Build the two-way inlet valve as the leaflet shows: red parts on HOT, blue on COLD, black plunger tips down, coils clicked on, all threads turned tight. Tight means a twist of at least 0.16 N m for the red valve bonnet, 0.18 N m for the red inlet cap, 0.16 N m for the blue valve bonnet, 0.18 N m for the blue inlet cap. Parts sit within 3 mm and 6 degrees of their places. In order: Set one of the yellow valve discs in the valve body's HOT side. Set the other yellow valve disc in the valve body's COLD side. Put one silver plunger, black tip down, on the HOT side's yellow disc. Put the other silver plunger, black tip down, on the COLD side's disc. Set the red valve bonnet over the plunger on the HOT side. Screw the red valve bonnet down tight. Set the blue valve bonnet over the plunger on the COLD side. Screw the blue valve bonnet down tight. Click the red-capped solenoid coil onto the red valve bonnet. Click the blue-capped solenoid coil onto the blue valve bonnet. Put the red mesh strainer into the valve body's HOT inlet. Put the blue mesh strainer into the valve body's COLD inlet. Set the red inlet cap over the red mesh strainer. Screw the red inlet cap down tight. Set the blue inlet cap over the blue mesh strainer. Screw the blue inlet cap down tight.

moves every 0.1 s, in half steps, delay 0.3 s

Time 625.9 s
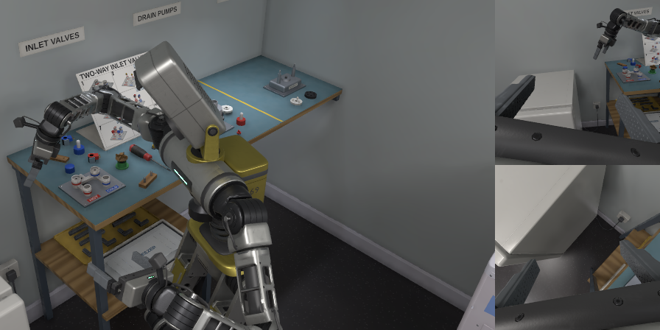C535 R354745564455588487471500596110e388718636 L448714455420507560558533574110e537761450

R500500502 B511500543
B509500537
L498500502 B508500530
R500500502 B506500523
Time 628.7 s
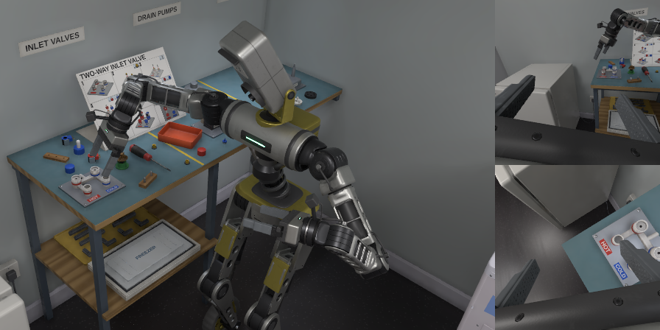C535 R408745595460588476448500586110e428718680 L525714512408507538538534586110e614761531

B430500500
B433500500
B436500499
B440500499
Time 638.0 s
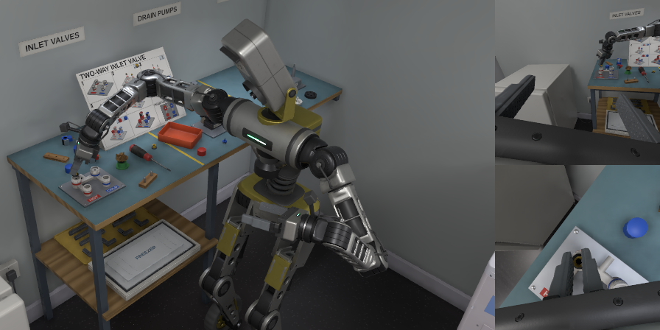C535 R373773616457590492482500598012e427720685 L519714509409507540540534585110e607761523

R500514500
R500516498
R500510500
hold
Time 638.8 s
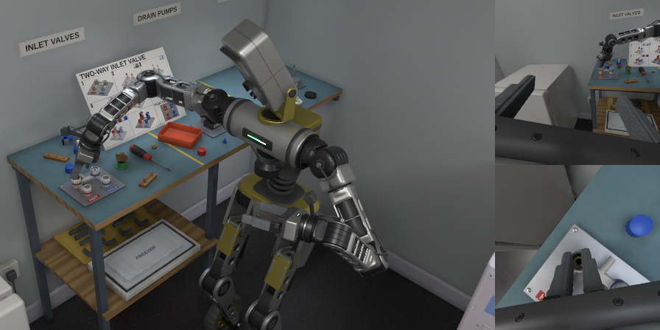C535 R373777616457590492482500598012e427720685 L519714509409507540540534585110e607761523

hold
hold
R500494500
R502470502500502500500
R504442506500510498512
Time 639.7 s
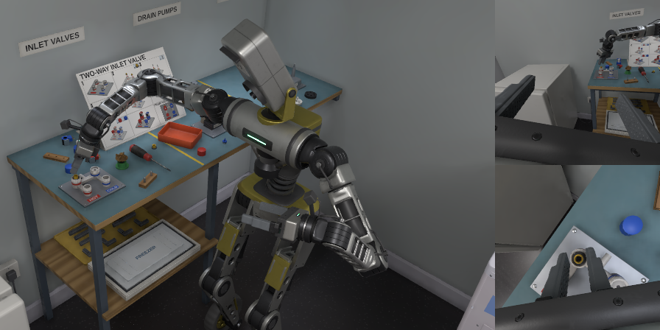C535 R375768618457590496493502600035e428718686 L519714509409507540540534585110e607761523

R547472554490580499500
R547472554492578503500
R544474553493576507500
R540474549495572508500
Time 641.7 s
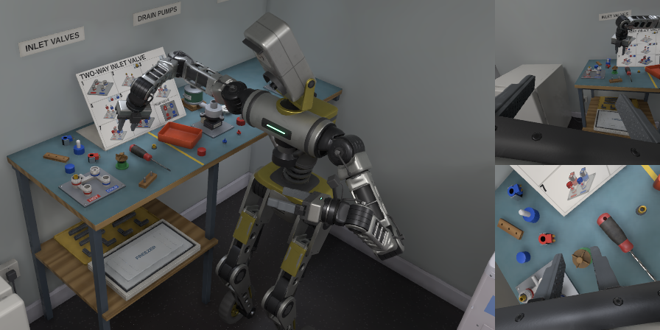C535 R414753664466590528587519545035e453712717 L540714532408507539539534586110e627761547

B484500501
hold
hold
hold
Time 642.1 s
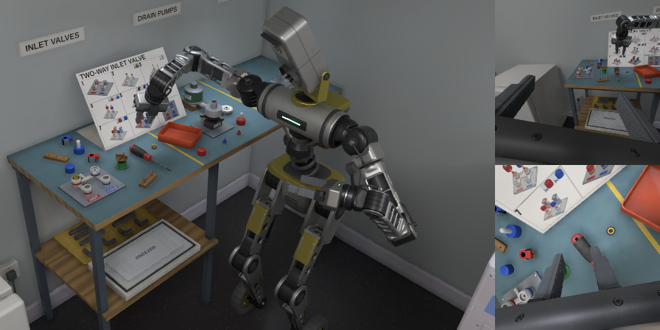C535 R423753675466590528587519546035e462711728 L549714544408507539539534586110e636761558

hold
hold
hold
R511526511504482496500
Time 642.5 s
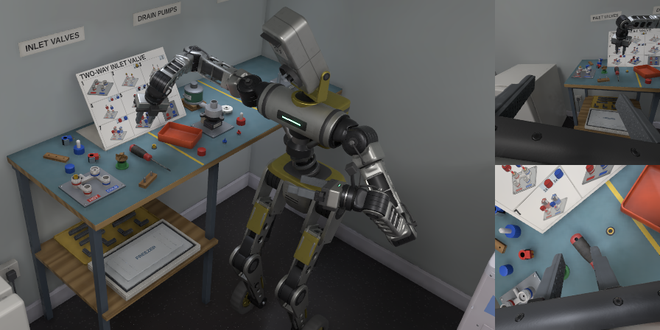C535 R422754674466590528587519546035e462712727 L549714543408507539539534586110e636761558

R522552524509464493500
R527568536513454491500
R529576536513450489500
R529580536513450489500
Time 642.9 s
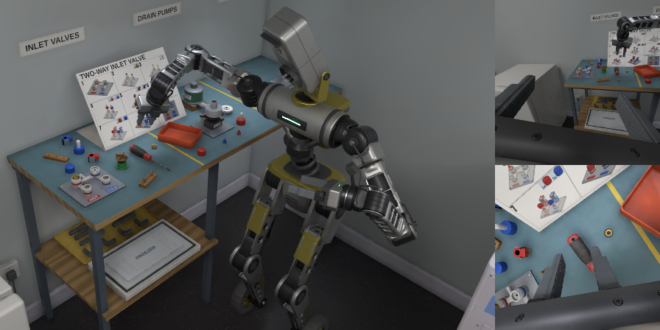C535 R425759677465590527581515557035e466709731 L549714543408507539539534586110e636761558

R523576534511456493500
R508566527508470495500
R496556518504484498500
R487548513502494498500
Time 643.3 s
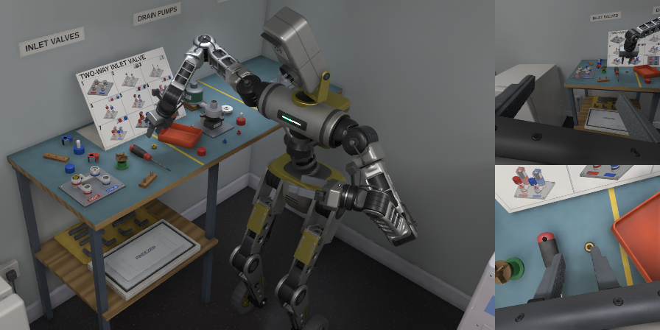C535 R430776684462590523556503583035e473701736 L549714543408507539539534586110e636761558

R487538509
R490520505500500500500
R496506502
hold
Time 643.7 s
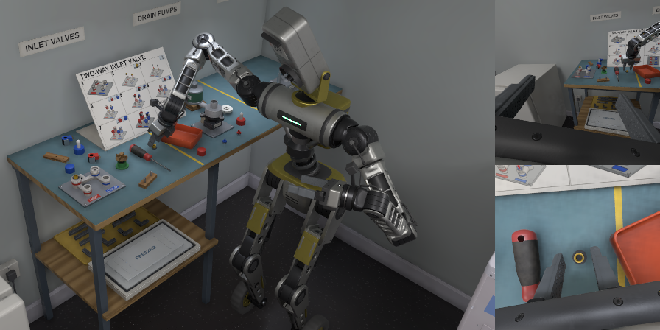C535 R429785688462590522550500587035e472701735 L549714543408507539539534586110e636761558

hold
R502498500
R502496500500500500473
hold
hold
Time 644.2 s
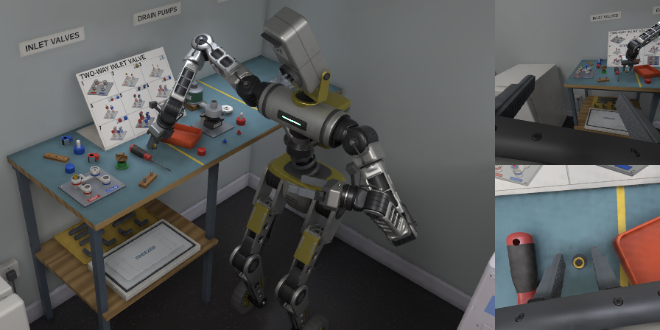C535 R428787688462590521550500587035e471702735 L549714543408507539539534586110e636761558

hold
R500496498
R498466496500498500500
R493436489500494498490
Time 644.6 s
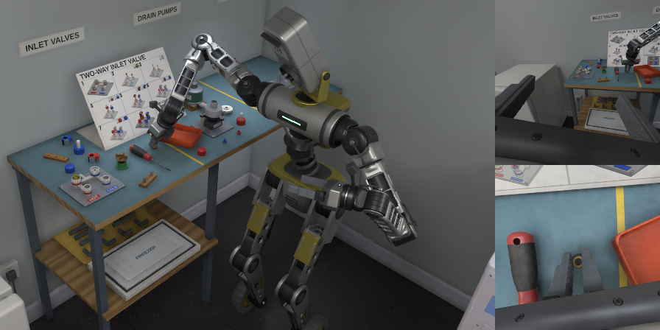C535 R428786688462590521550500587013e472702735 L549714543408507539539534586110e636761558

R479432462500482496500e502506506
R462442433500470496500e475530486
R451454416498462496500e460540475
R449460412498458496500
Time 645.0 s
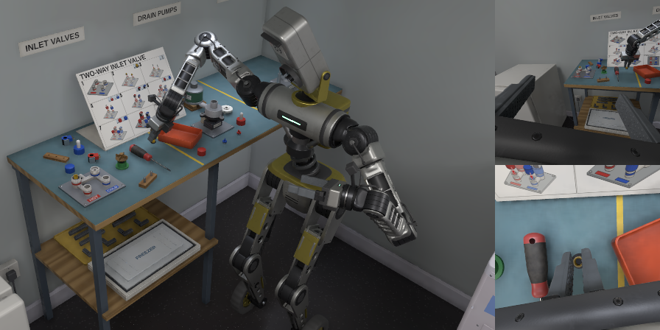C535 R426776684462590519544500590013e473701736 L549714543408507539539534586110e636761558

R448460410498456498500
R448462410500456500500
R448462410500456502500
R448460410498456502500
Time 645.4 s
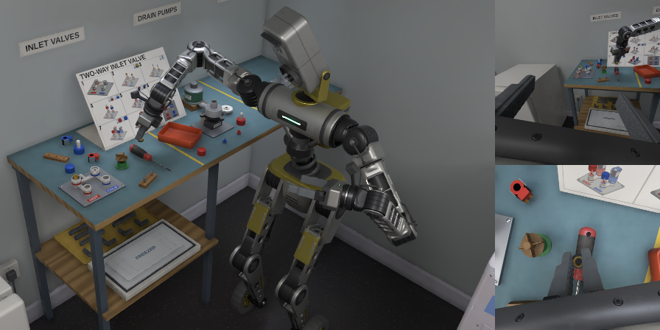C535 R416767666461592506515500599013e464710729 L549714543408507539539534586110e636761558

R449460412498458504500
R451464418499460506500
R462470431499468506500
R472478450499476506500
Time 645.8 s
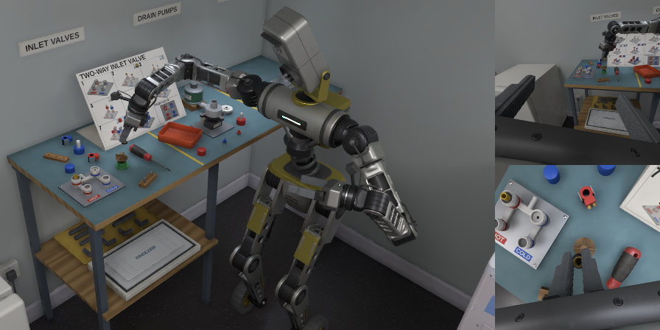C535 R406759649460592494487500599013e456717720 L549714543408507539539534586110e636761558

R486488473500486504500
hold
hold
hold
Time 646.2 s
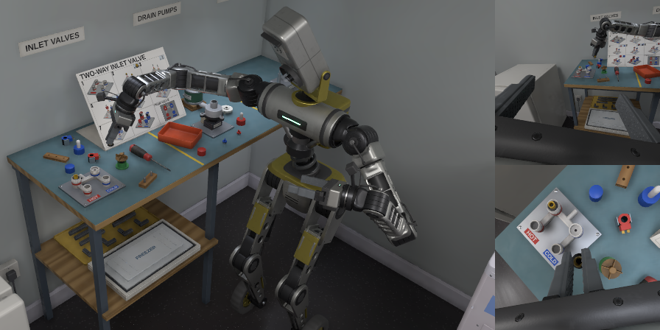C535 R399753635459590485465500594013e450723707 L549714543408507539539534586110e636761558

R479526494
R457554486
R446572482
R446572482
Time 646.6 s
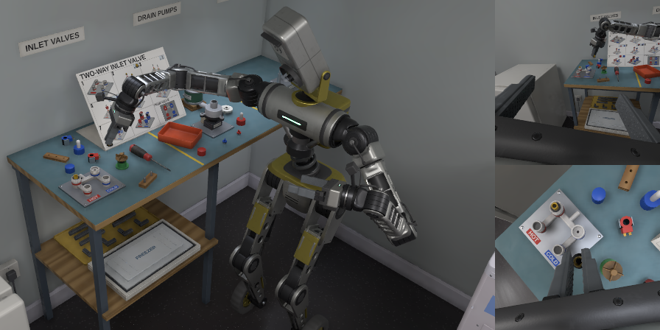C535 R397755634459590485465500594013e450723706 L549714543408507539539534586110e636761558

R459562485
R475550492
R490528497
hold
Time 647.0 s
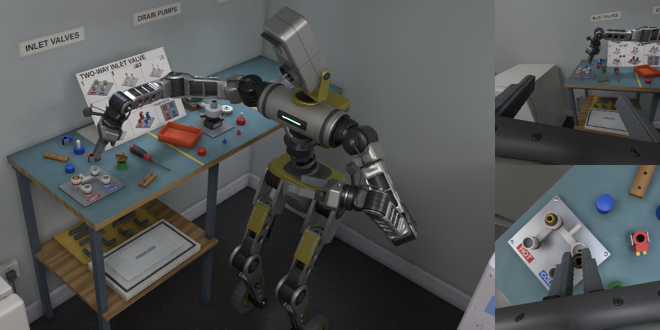C535 R387770631459590485465500594013e448729699 L549714543408507539539534586110e636761558

hold
hold
hold
R500506500
R500514500498500500500
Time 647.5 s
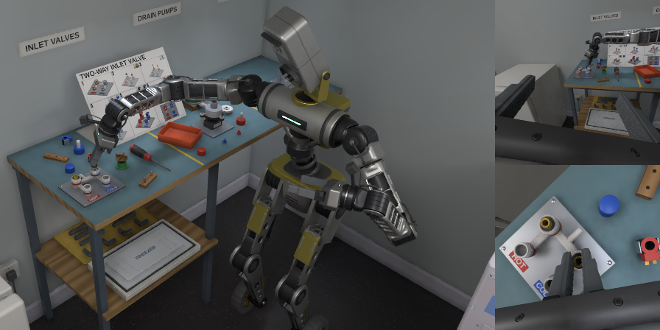C535 R385773630459590485465500594013e448730698 L549714543408507539539534586110e636761558

R500520500
R500520500
R500514500
hold
hold
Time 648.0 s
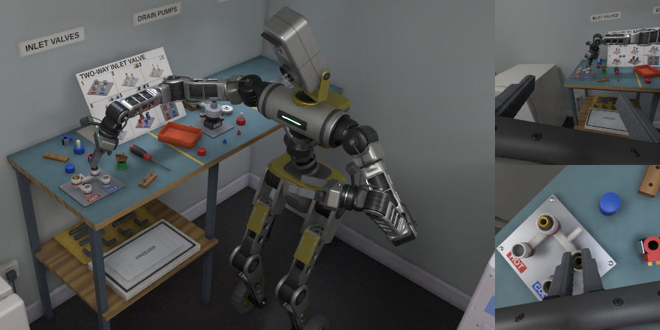C535 R385776630459590484465500594013e448731699 L549714543408507539539534586110e636761558

R500502500502500498511
hold
R500502500500500500500
hold
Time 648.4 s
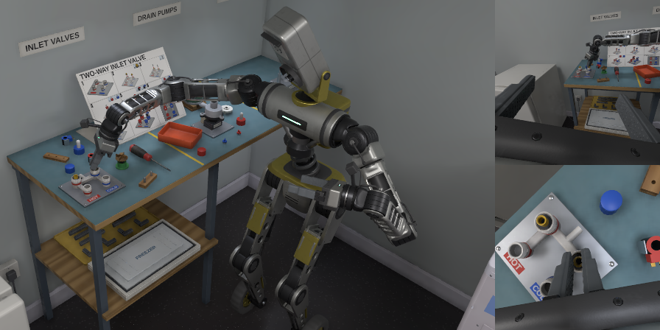C535 R385777630459590485465500594021e448731698 L549714543408507539539534586110e636761558

R502480502
R506448500
R528432498500498500506
R562440497500494500500
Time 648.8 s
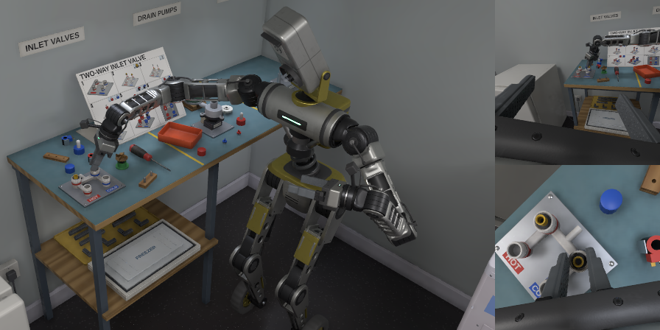C535 R385776630459590485465500594024e448731699 L549714543408507539539534586110e636761558

R588456499500490500500
R600466500500490500500
R602472498500490498500
R602474496500490498500
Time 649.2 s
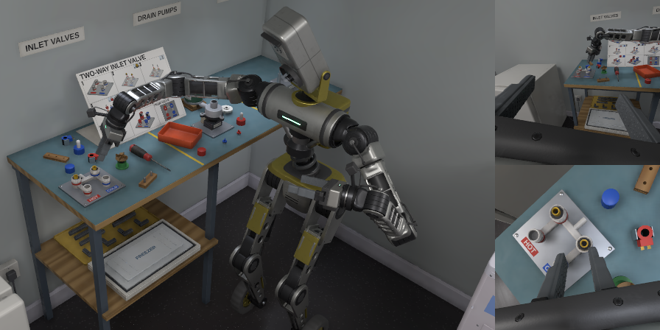C535 R394765630459590483463500593030e449728702 L549714543408507539539534586110e636761558

R602474498500490498500
R602474498500490500500
R590478497500490500500
R568484496
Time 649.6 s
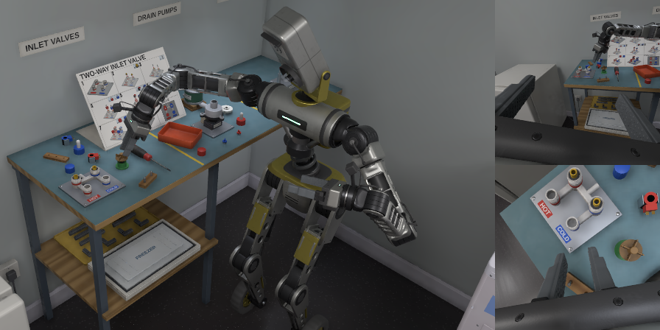C535 R416758630460590480456500590030e451724709 L549714543408507539539534586110e636761558

R544490498502496498500
R520496498
hold
hold
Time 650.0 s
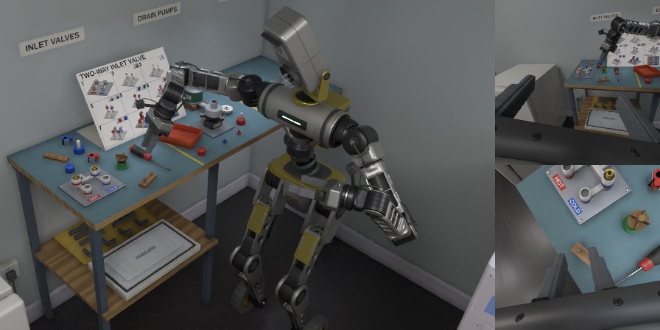C535 R434754629461590478450500587030e452722711 L549714543408507539539534586110e636761558

hold
R500500500
R500506500
R498532498
R496564496
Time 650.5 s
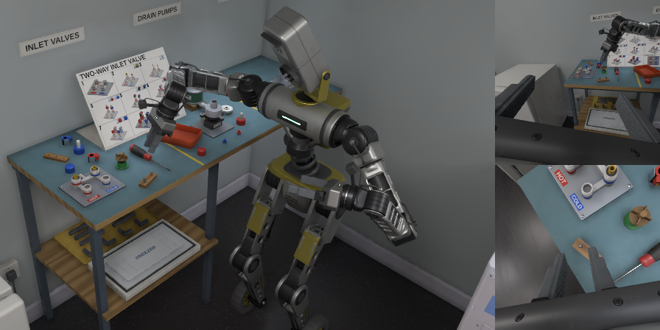C535 R435753629462590478450500587030e452722711 L549714543408507539539534586110e636761558

R494586495
R492592495
R489580491e500512498
R485566489498500500500
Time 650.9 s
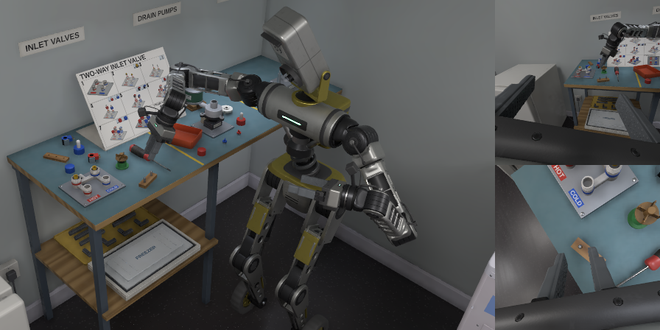C535 R434765629462590478450500587030e452724712 L549714543408507539539534586110e636761558

R481550490
R485542491
R492522495
hold
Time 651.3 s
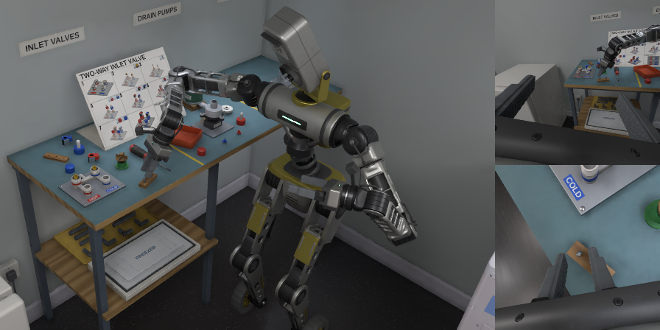C535 R431779627462590478450500587030e452726711 L549714543408507539539534586110e636761558

R500500500
hold
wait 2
R500500500500500500470
hold
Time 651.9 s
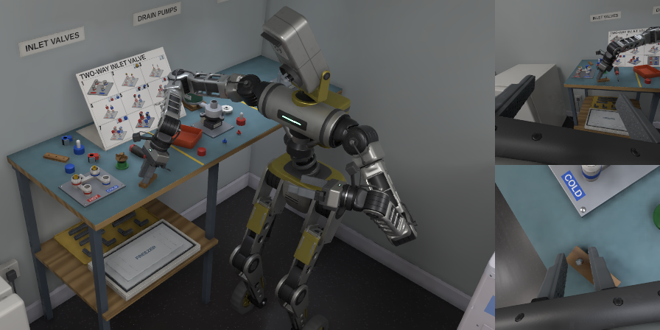C535 R430783626462590478450500587030e452728710 L549714543408507539539534586110e636761558

hold
hold
R500482500
R498454502
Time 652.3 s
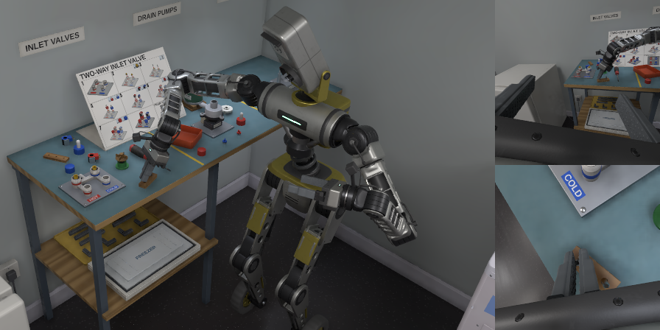C535 R429783626462590478450500587006e452728710 L549714543408507539539534586110e636761558

R491432517500506500500
R479428538500514500500
R468432555500522498500
R463440567500526498500
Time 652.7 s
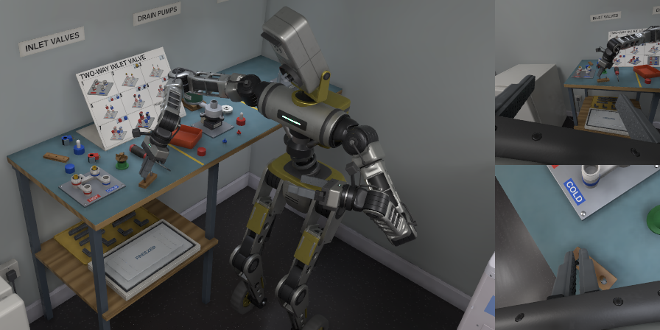C535 R429775627462590478451500587006e452726711 L549714543408507539539534586110e636761558

R460446572500526500500
R460448570500526500500
R467454559500524500500
R476466546500518500500
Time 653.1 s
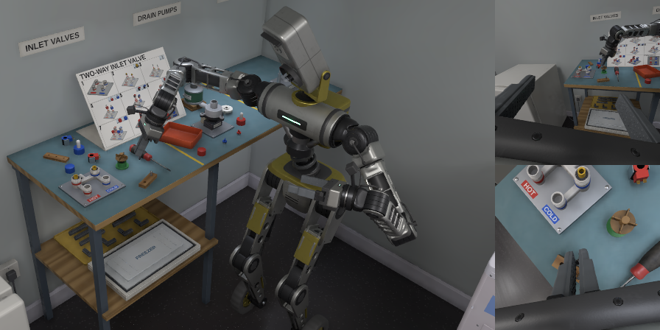C535 R421762641459590485467501595006e456717720 L549714543408507539539534586110e636761558

R484478529500512502500
R491490513
hold
hold
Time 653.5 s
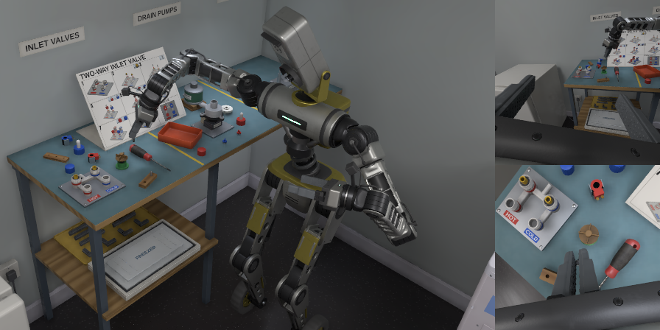C535 R416754650457590490480501598006e459714724 L549714543408507539539534586110e636761558

hold
hold
hold
R500502498
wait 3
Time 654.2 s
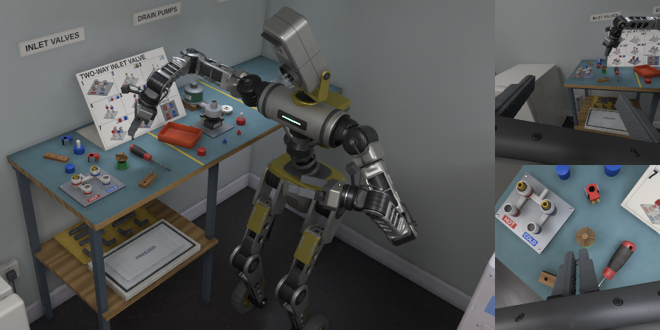C535 R415753651457590491481501598006e460713725 L549714543408507539539534586110e636761558

B504500500
B515500499
B530500499
B544500498
R498502496502500498500 B554500498
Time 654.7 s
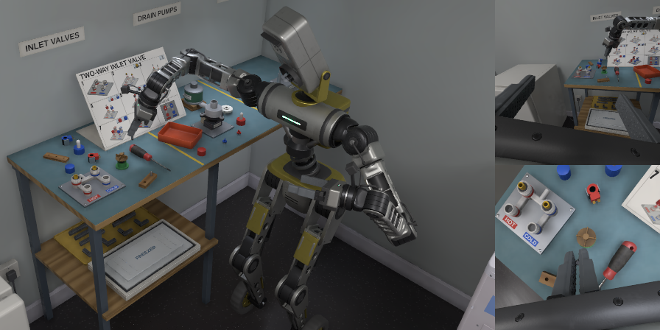C535 R414753650456590491481501598006e459713724 L548714543408507539539534586110e636761558

B558500498
B557500498
B551500498
B541500498
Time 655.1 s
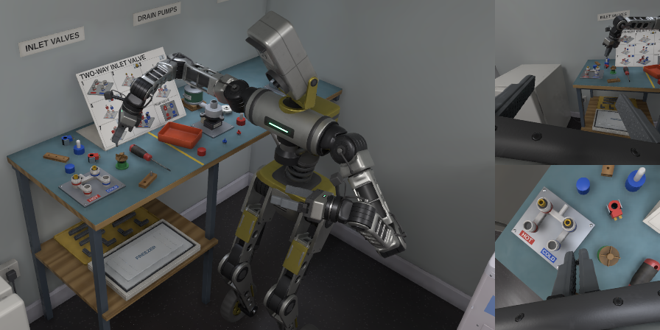C535 R400754633457590491482501598006e444713706 L533714525408507540539534586110e620761539

B527500498
B512500499
hold
hold
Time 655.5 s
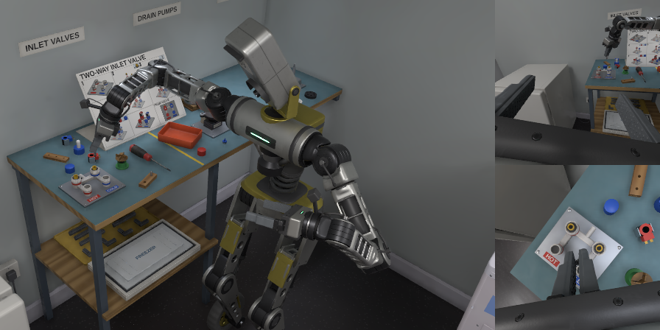C535 R388754621457590492482500598006e435714695 L521714511409507540540533585110e609761527

hold
hold
hold
hold
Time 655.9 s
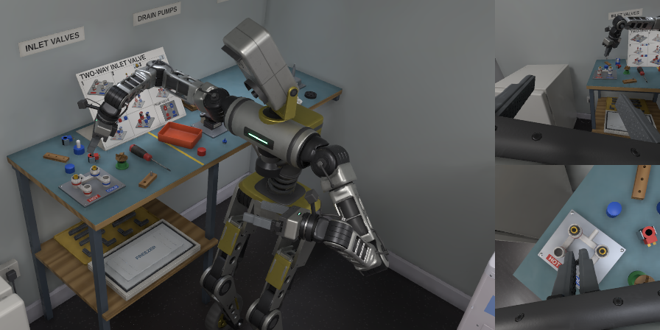C535 R388753620457590492483501598006e433713693 L520714511409507540540534585110e607761524

R477518494
R455538486
R440552483
R440554483
R455548486
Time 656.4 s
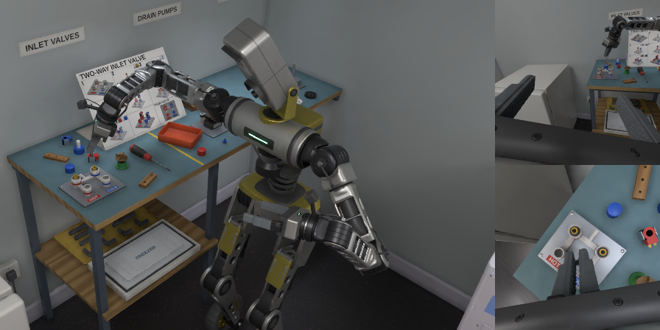C535 R386755620457590492483501598006e432714692 L520714511409507540540534585110e607761524

R473538492498498502500
R490520497
R498506500500500502500
hold
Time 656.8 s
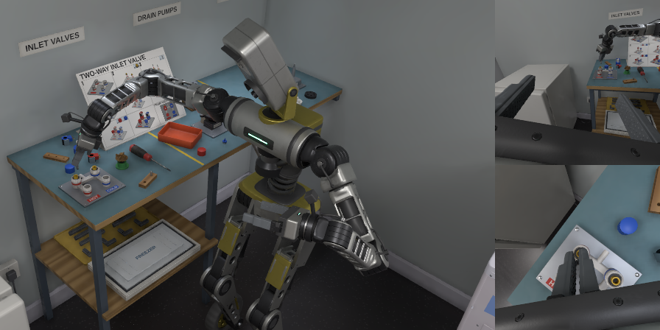C535 R374767616457590492482501598006e428720685 L520714511409507540540533585110e607761524

hold
hold
hold
R500498502
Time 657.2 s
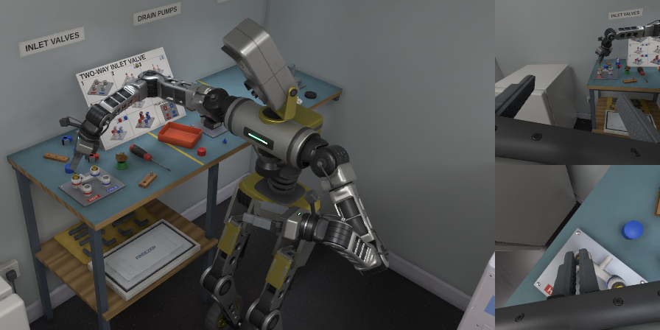C535 R373769615456590491482501598006e428721685 L520714511409507540540534585110e607761524

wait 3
R500506502
R500512502
R500516500
R500518500
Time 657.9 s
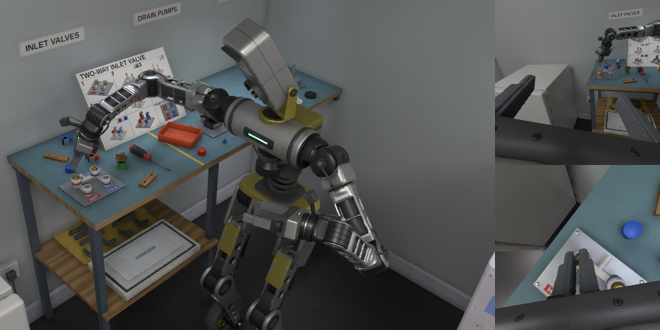C535 R373769616456590491482501598006e428720686 L520714511409507540540534585110e607761524

R500518500
R500516500
R500510500
hold
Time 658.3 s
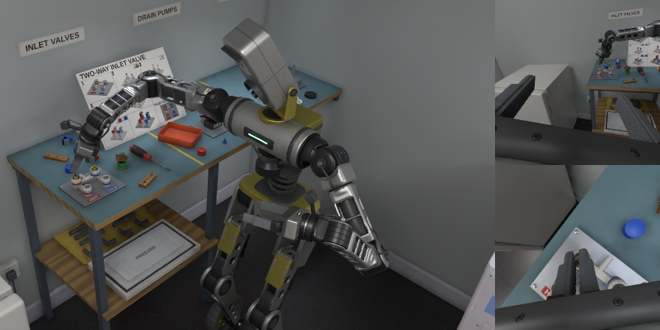C535 R373772616456590491482501598006e428721686 L520714511409507540540534585110e607761524

hold
R500500500500500498516
hold
R500500498500500500500
hold
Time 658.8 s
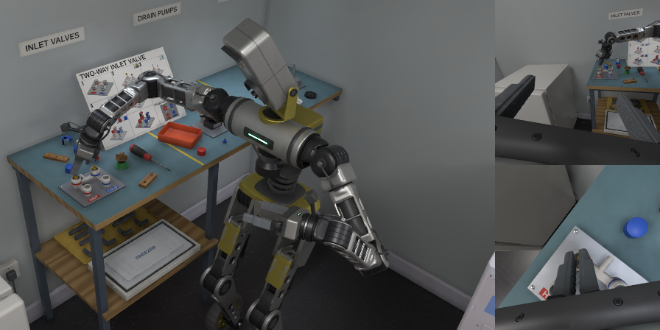C535 R373774616456590491482501598006e428721686 L520714511409507540540534585110e607761524

R504482498
R506450498500502500500
R525434490496510500508
R554442473492520499500
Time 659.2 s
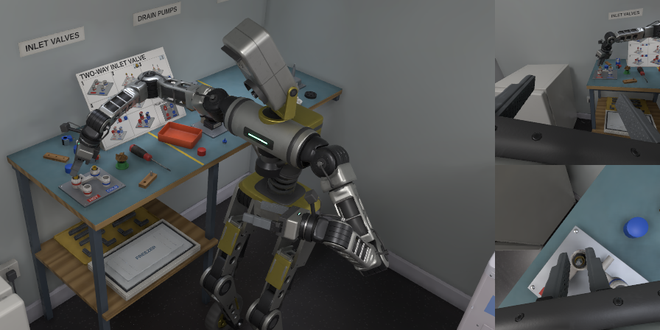C535 R373774616457590491482501598022e428721685 L520714511409507540540534585110e607761524

R577458462488526497500
R587468457486530497500
R589472457486532497500
R589474457488530497500
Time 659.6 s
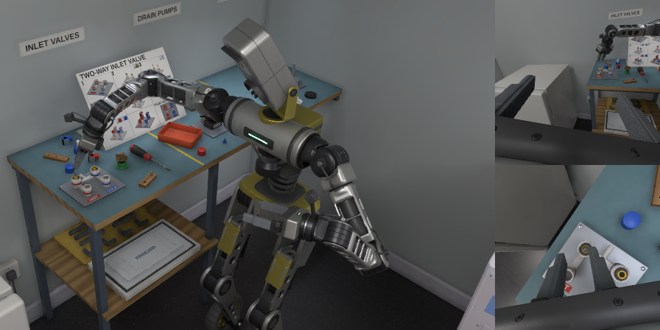C535 R381761612456590492492505600030e427721684 L520714511409507540540534585110e607761524

R577478462490526497500
R560484469490522497500
R539490481494514499500
R517496491
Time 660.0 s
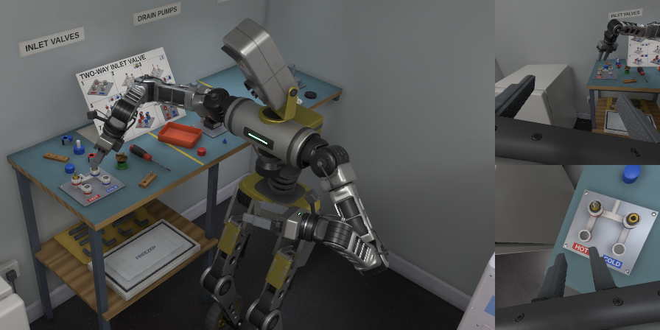C535 R400755603456590492514515598030e423725676 L520714511409507540540534585110e607761524

hold
hold
hold
hold
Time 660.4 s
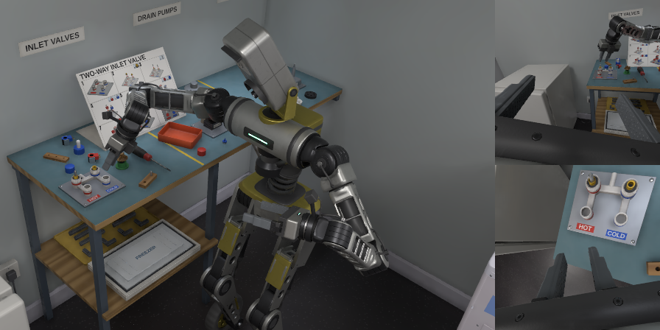C535 R407753599456590493522519596030e422727671 L520714511409507540540534585110e607761524

B498500500
B491500500
B478500501
B463500502
B451500503
